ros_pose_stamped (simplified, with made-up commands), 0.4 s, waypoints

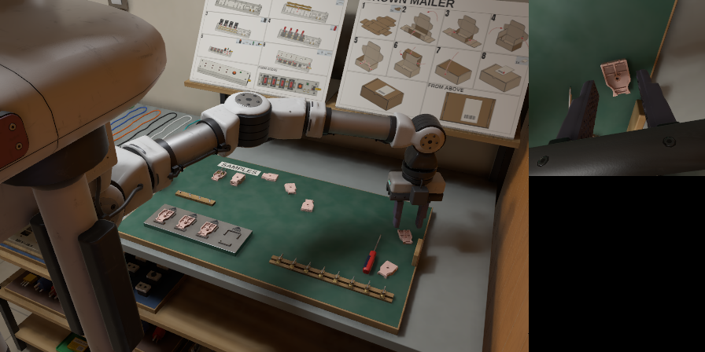R 750 -420 861, 0 0 -100, 40 -92 0, 40. Base. Camera -130 -481 1505, 76 37 -54, 43 -90 0
pose: {position: {x: 0.7497, y: -0.4203, z: 0.8612}, orientation: {x: 0.979, y: 0.205, z: -0.002, w: 0.001}}
gripper: {position: 0.0398}
base: {forward: 0.0000, left: 0.0000, turn_left: 0.000}

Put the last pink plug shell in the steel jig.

pose: {position: {x: 0.7487, y: -0.4196, z: 0.8355}, orientation: {x: 0.978, y: 0.207, z: 0.000, w: 0.002}}
base: {forward: -0.0002, left: 0.0001, turn_left: 0.000}
